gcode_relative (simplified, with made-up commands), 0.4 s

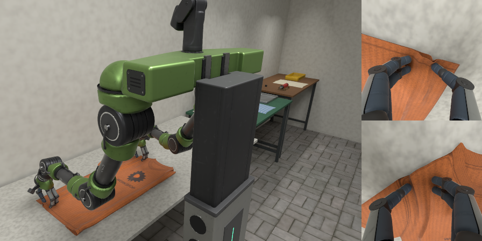R 686 -350 817, -2 0 -100, -100 -6 2, 41, tips 0 -30 145, 12 28 146, -12 28 146. L 673 252 817, -1 -1 -100, 97 26 -2, 41, tips 0 28 144, 12 -29 146, -12 -29 146. Base. Camera -470 651 1670, 59 -72 -36, -76 -65 3

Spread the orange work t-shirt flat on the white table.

T1 G91 G1 X0.3 Y0.8 Z0.3 A0.0 B0.0 C0.0 S14.3
T1 M100 (thumb) 0.0 20.7 -5.4
T1 M100 (index) 0.0 -17.3 -3.6
T1 M100 (middle) 0.0 -16.9 -3.6
T2 G91 G1 X0.4 Y-0.1 Z0.2 A0.0 B0.0 C0.0 S13.1
T2 M100 (thumb) 0.0 -22.7 -6.3
T2 M100 (index) 0.0 17.2 -4.1
T2 M100 (middle) 0.0 17.0 -4.1
